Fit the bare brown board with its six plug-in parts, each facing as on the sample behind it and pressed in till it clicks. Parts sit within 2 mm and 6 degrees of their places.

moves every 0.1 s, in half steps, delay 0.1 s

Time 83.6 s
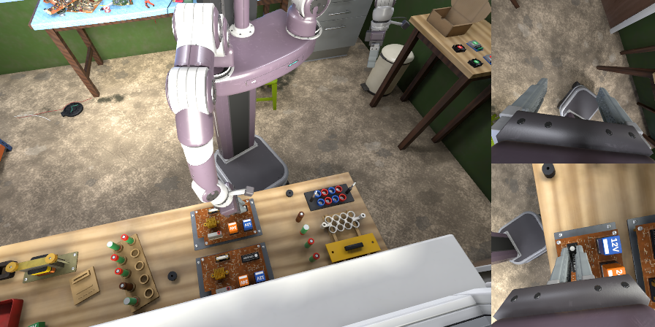C559 R492703326540591510523500403015e469585342 L633672482513595473456481412094e598554487

R500510500
R497506499
hold
hold
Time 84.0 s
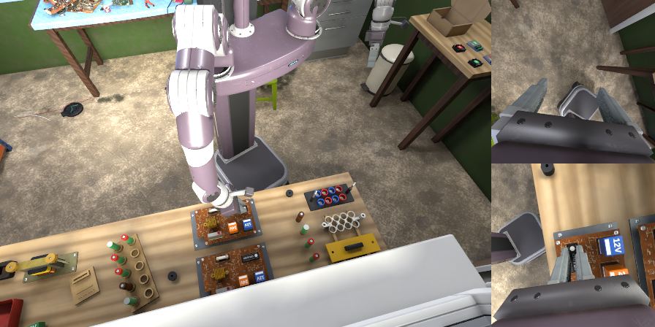C559 R492704326540591510523500403015e469586342 L633672482513595473456481412094e598554487

hold
R500510500
R500516500
R500520500
R499520498
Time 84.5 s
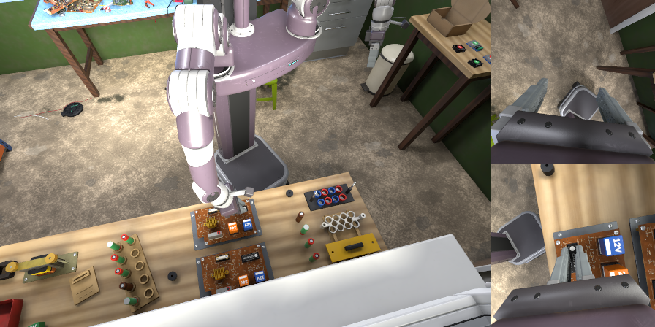C559 R492705326540591510523500403015e469587342 L633673482513595473456481412094e598554487

R499520498
hold
hold
R499506498
R499496498
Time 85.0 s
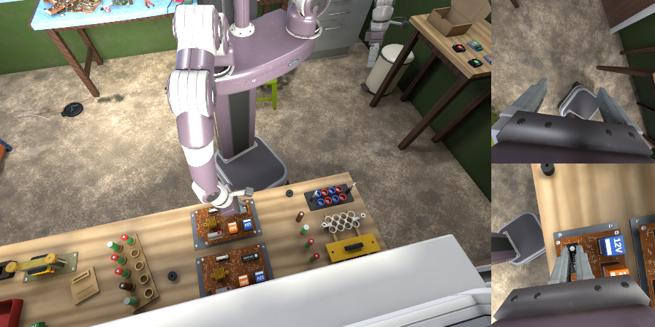C559 R492705326540591510523500403015e469587342 L633673482513595473456481412094e598555487

R499494498
hold
hold
R499494498500500500511
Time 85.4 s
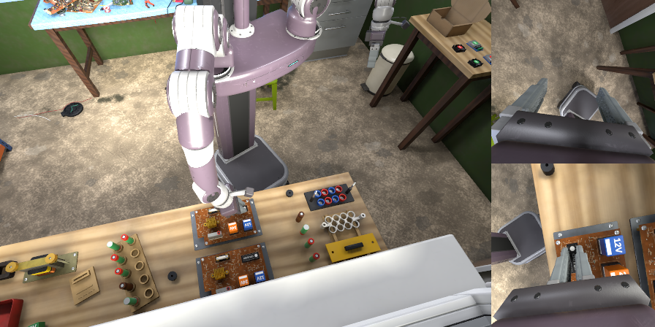C559 R492705326540591510523500403015e469586342 L633672482513595473456481412094e598554487

hold
hold
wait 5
R499498503
hold
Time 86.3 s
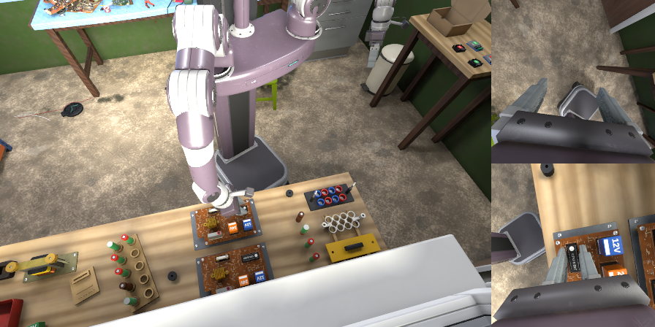C559 R492704326540591510523501403026e469586342 L633672482513595473456481412094e598554487

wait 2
R498478501
R497454503
R489434509e493434509 Le498500501
R477424518
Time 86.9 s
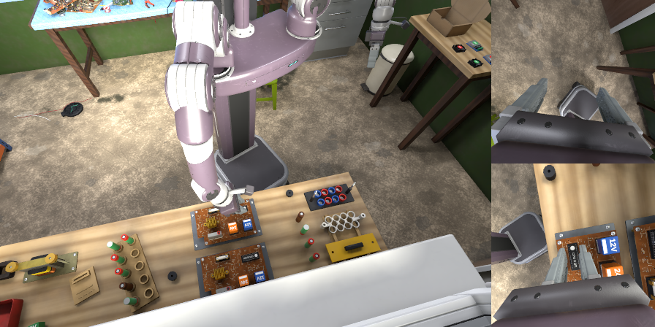C559 R492698326540591510523500403026e469578343 L633672482513595473456481412094e598555487

R467420524
R461424531500500500500
R461436531
R467450526
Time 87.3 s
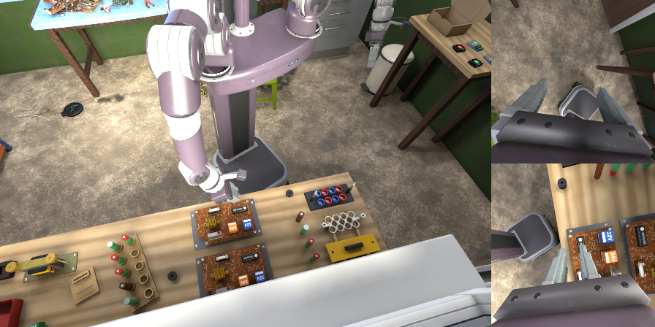C559 R485682331540591509523499403026e463562350 L633673482513595473456481412094e598555487

R480472515
hold
R498500501
hold
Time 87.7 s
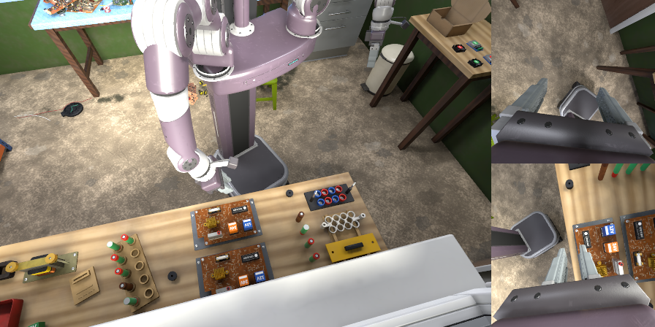C559 R481677334540591509523500403026e462559352 L633672482513595473456481412094e598555487

hold
hold
hold
hold
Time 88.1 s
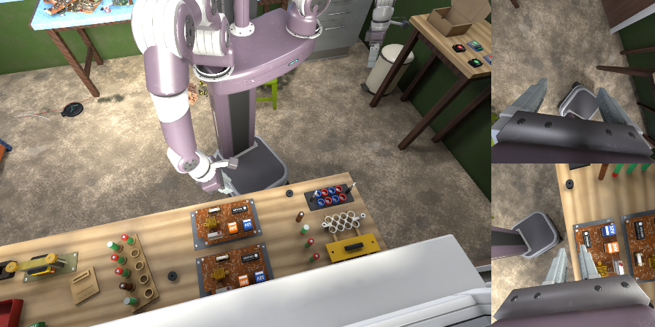C559 R481677334540591510523500403026e462559352 L633672482513595473456481412094e598554487

hold
hold
hold
hold
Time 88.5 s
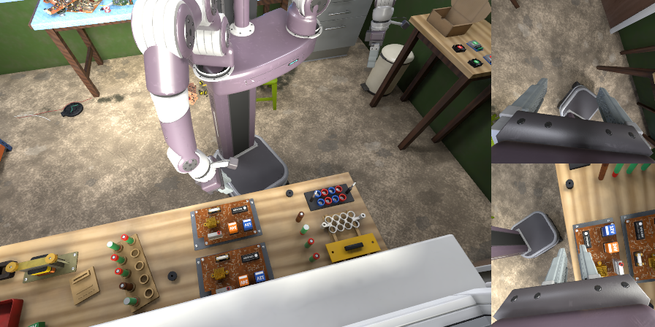C559 R481677334540591510523500403026e462559352 L633672482513595473456481412094e598554487

done
